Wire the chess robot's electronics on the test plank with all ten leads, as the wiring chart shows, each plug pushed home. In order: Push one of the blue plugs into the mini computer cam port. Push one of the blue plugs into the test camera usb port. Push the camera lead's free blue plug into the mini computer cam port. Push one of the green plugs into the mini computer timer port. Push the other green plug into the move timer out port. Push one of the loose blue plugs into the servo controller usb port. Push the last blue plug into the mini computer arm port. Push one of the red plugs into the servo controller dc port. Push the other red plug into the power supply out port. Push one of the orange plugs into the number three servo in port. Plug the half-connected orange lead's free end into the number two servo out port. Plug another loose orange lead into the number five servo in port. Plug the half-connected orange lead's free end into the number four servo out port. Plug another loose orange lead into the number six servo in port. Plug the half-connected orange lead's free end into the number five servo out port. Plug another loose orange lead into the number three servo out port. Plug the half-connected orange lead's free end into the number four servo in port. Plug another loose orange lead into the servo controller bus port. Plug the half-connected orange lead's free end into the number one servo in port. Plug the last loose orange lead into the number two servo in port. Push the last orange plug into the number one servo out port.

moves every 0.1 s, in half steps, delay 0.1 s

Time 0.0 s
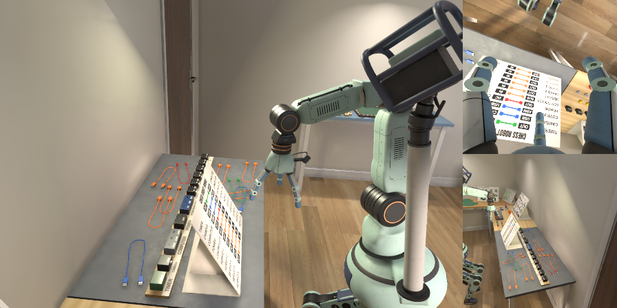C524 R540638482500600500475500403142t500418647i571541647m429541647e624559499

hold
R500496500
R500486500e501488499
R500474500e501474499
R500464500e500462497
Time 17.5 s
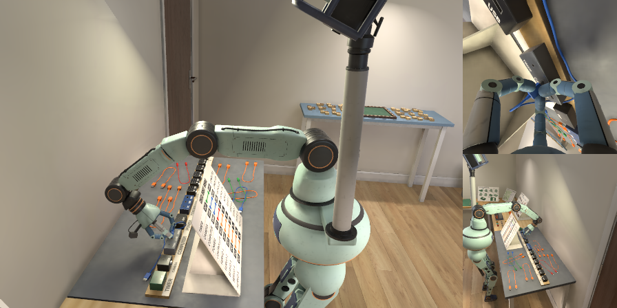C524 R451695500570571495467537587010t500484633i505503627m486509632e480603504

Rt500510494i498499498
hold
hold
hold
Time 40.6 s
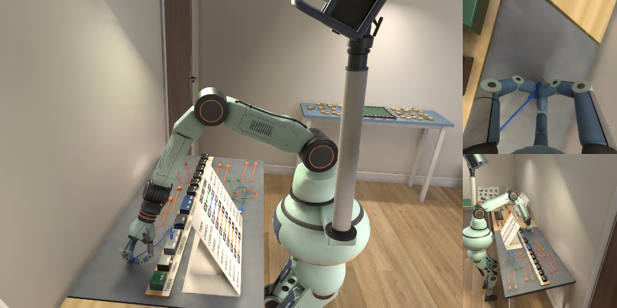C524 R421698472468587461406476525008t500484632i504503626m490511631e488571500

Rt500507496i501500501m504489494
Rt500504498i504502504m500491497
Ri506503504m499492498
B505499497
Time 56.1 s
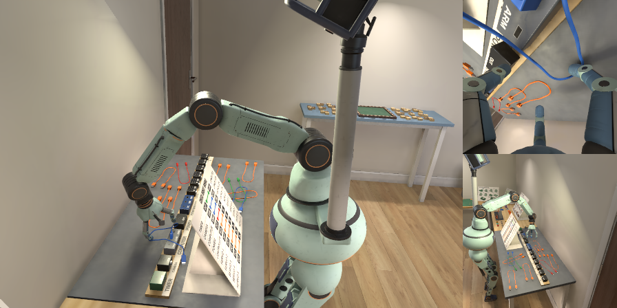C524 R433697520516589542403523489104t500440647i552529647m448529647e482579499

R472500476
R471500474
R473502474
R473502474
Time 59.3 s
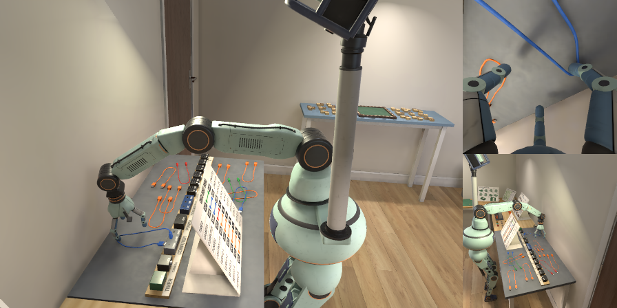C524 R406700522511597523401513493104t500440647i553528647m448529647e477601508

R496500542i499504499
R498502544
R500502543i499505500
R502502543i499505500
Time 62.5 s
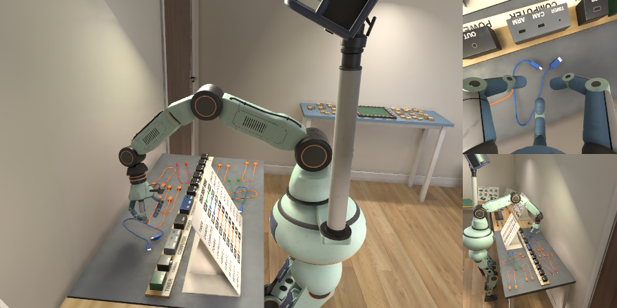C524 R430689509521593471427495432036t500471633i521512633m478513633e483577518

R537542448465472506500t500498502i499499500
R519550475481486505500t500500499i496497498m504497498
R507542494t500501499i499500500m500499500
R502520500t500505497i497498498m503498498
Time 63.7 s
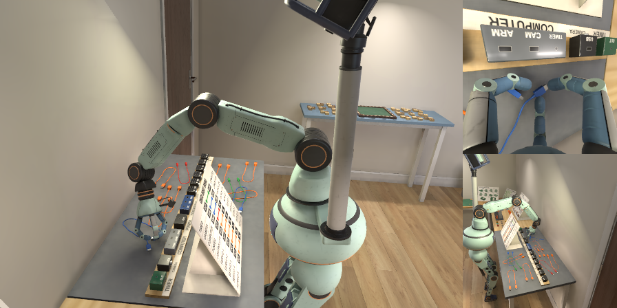C524 R435700500523587456440477423030t500477633i520512633m480511632e480585518

R478524478500498500500
R487524491
R495524497
R500520500
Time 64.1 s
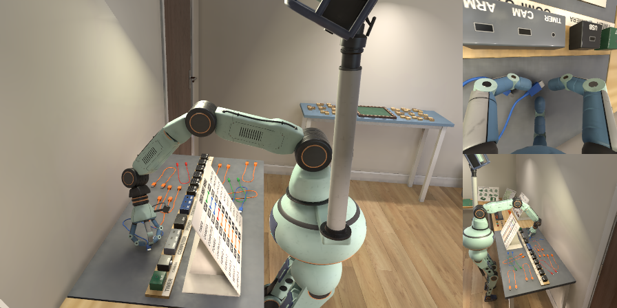C524 R431705496524587456442477422030t500477633i520512633m480511632e479591516

R500512500
R500504500
hold
hold
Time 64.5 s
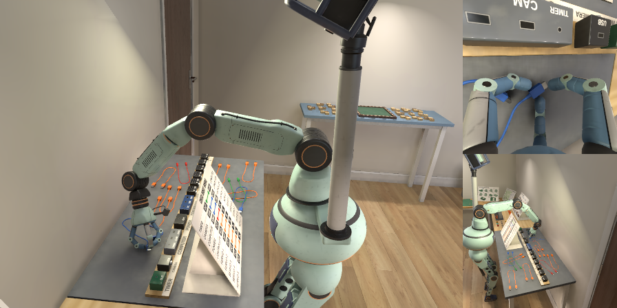C524 R431707496524587456441477422029t500477633i520512633m481511632e479592516

R500504500t500506500i491495500m508495501
R500506500
Rt500505500i495497500m503497501
Rt500501500i497498499m501499500
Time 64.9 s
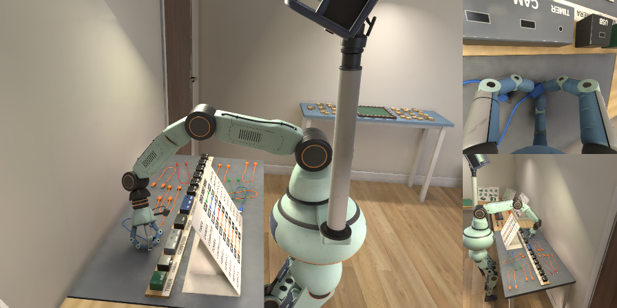C524 R431707496523587456441476422016t500482633i512507633m487509633e478593516

Rt500501499i498498498m502497498
Rt500503498i495497496m505495496
R502504500t500504497i493496495m507494494
hold
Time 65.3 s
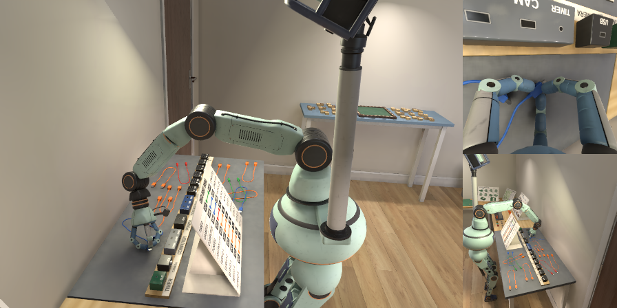C524 R431707496523587456441477422012t500482632i508505630m488510632e478593516

Rt500506498i496498498m507492495
hold
hold
hold
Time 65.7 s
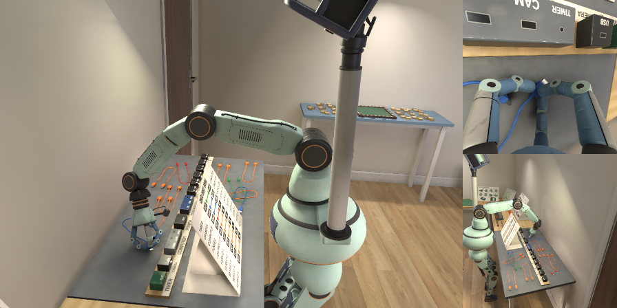C524 R431707496524587456441477422008t500483632i505503628m490511632e478593516

Rt500505497m504490494
hold
hold
R499474496501504496500t500508496i497498498m507487492
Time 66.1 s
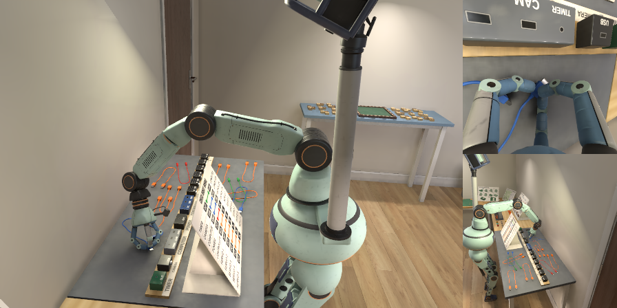C524 R431707496524587456441477422008t500483632i505503627m490510632e478593516

R498446492504510491500i496498497m508487491
R493440479514524480500t500506497i499500500m504488494
R492458465521540468500m504488493
R490472457526548461500i502501502m503489494
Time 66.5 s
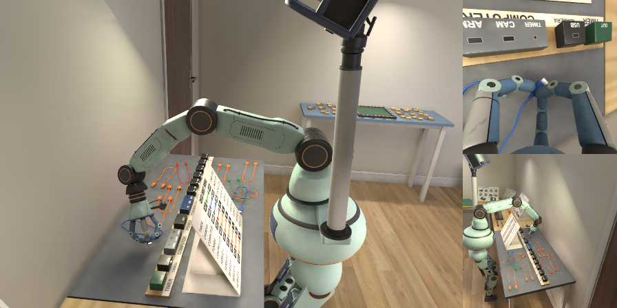C524 R431696492529587459426493433007t500483632i502502626m491510632e479587513

R492482459529548460500t500507496i501500501m504488494
R493486461532546461500t500508495i499499499m505487492
R493486463532546463500i497498498m506486491
R497486464535548465500t500509495m507485491
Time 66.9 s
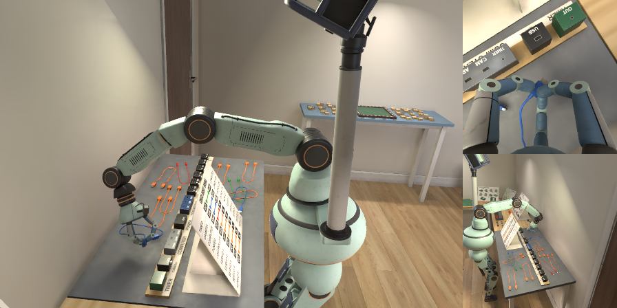C524 R429693483541585467411529465006t500483632i502501626m490510632e478594505

R504486464537548466500
R509484467538546468500t500509494
R514484472540544470500
R519486477542544471500
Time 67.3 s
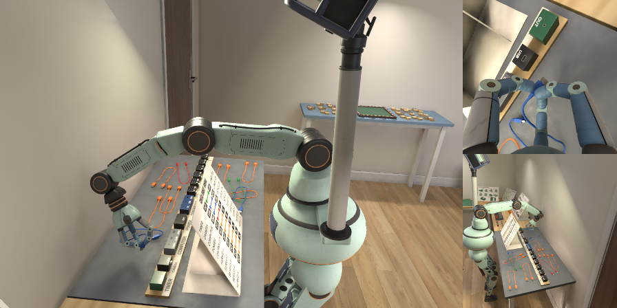C524 R431689477551582475417554509005t500483632i500500625m491510633e477600499

R526484479542544471500
R531484484545544473500
R532484488547542474500
R536484489548540476500
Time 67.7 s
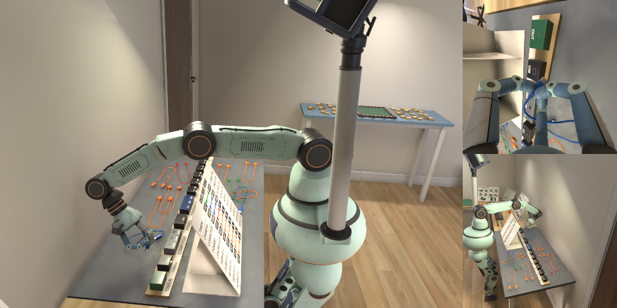C524 R438686473561578484439559553005t500483632i500500625m491510633e478601494

R539486491548540478500m505484490
R545494491551540480500t500512494i498499500m512489490
R545510491549538482500
R530532495532524488500
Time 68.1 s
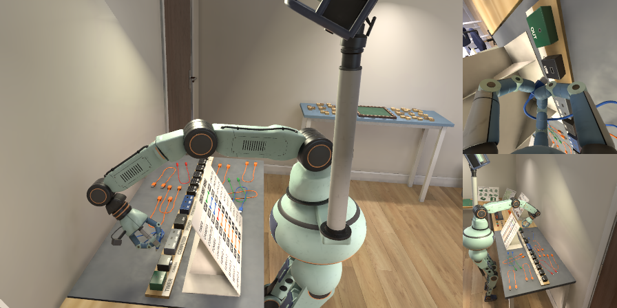C524 R447685471569572492468540586004t500484632i499499625m494511632e479597490

R512548499515510494500
R502536500t500509496i500500502m506487493
Rt500508496i502501503m504487494
R500500500i501501503
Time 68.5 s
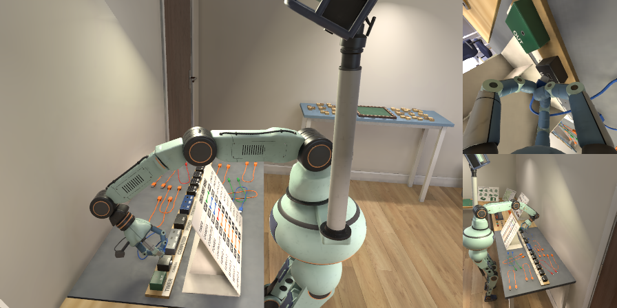C524 R449691471570571494473535590004t500485633i499499625m496512632e478603489

Rm505487493
Rt500509496
hold
hold
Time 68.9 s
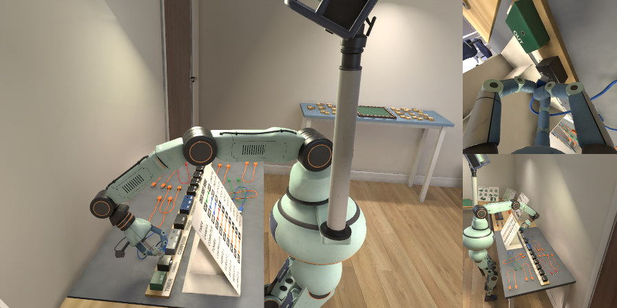C524 R449691471570571494472535589003t500486633i498499626m496513633e478603489

hold
hold
hold
R494474501495498503500
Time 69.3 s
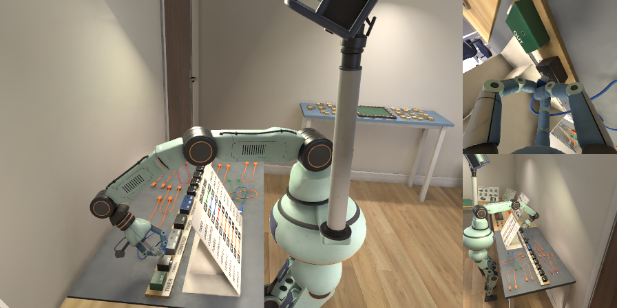C524 R449691471570571494472535589003t500486633i498499626m496513633e478603489

R486456501486494512500
R472472503475488525500
R460502505466482537500i500500501m506486492
R458514506464480546500
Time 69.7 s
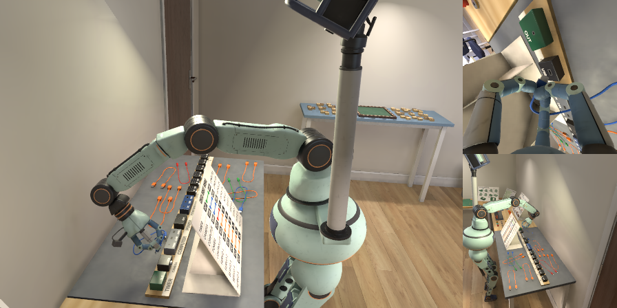C524 R443687472558580486458544579003t500486633i499499626m496513633e479591492

R462514505465480550500t500510494i499499500m507486491
R468512504467478551500t500511493i498499499m508485490
R470512505472478554500t500512492i497498498m509484489
R472514505476478555500
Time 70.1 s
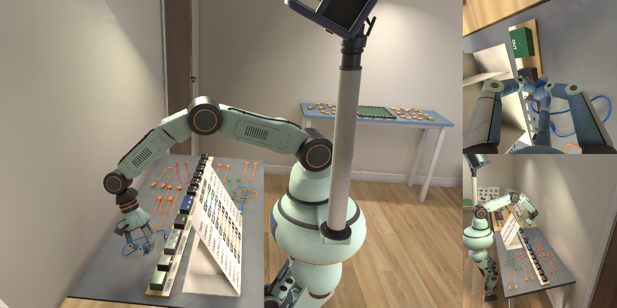C524 R434690472528592472430540560004t500486633i497498625m497513632e483577497

R474514504479478557500
R474514504483478556500
R474512504486480555500
R474512504491480549500
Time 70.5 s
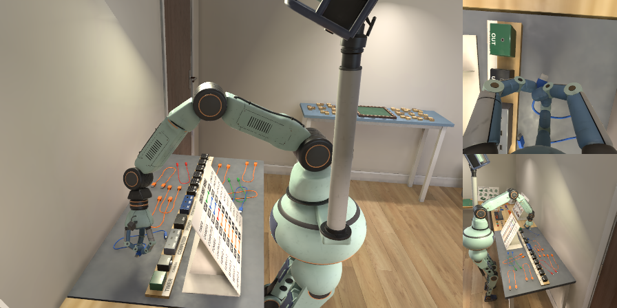C524 R428693472495592462411513543005t500486634i496497625m499513632e486569501

R474512504494482543500
R476514502497484538500
R476518502498486535500t500511493i500501501m505485492
R478522501500486533500i501502502m503486493
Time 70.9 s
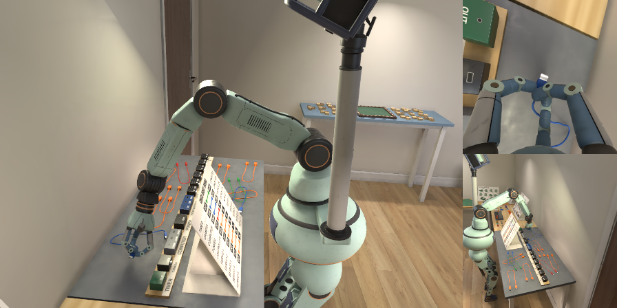C524 R422696473474587457406487532005t500486634i496497624m500513632e485570503

R480528503501486531500i500501501m505485492
R488538503503490520500t500512492i499500500m506484491
R496542501502496510500
R498528500t500511493i501501501m504485492
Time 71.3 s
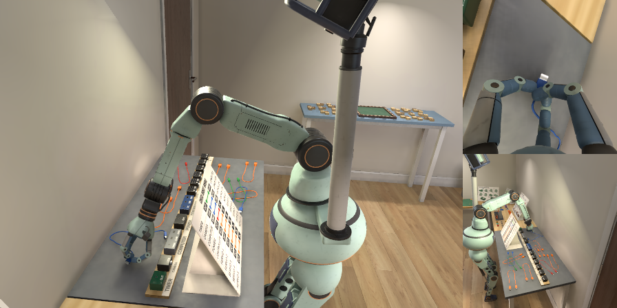C524 R419704473464582456407473525005t500486634i496497625m500513632e483576503

R498510500499500502500t500508495i504503503m500487495
Rt500507496i505504505m499488497
R500498500500500502500
Ri503503504m500488496
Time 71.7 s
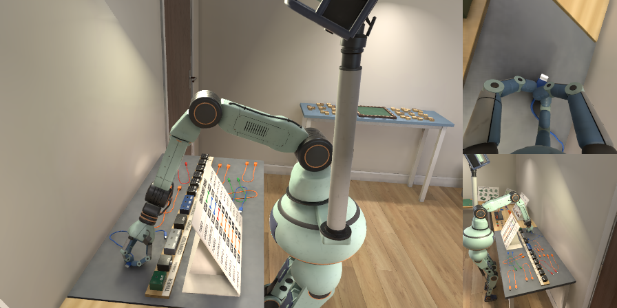C524 R418705474463582456407471525003t500486634i499499626m498512633e482577503

Rt500506496i504503503m500489496
Rm502491496
Rt500502497i508505504m498493497
R500498500t500495498i515509505m491498498
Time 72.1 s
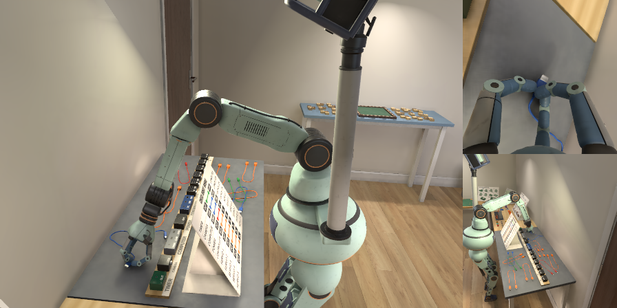C524 R418705474463582456408471525003t500485634i501500628m496512634e482577503

Rt500491500i519511505m485501499
Rt500491501i515509503m486502499
Rt500494500m489502500
Rt500498499m495500500
